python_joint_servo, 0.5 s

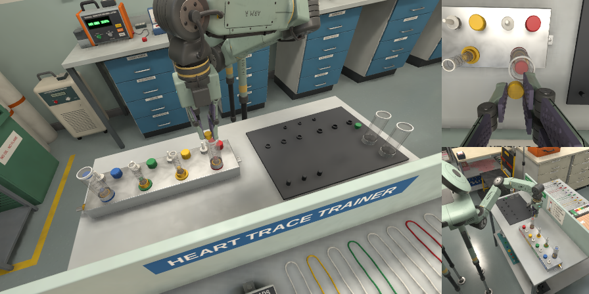R joints -37 115 74 98 62 101 112, 665 -145 206, 0 0 -100, -1 100 0, 18. Torso joints 606. Base. Camera 1040 -175 521, -69 11 -71, 26 96 -11
arm.servo_j([-0.643, 2.007, 1.284, 1.712, 1.089, 1.771, 1.946])
arm.gripper.move(0.018)
torso.move(0.606)
base.move(0.000, 0.000, 0.000)

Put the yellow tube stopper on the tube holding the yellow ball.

arm.servo_j([-0.398, 1.986, 1.331, 1.653, 1.130, 1.752, 1.780])
arm.gripper.move(0.011)
torso.move(0.604)
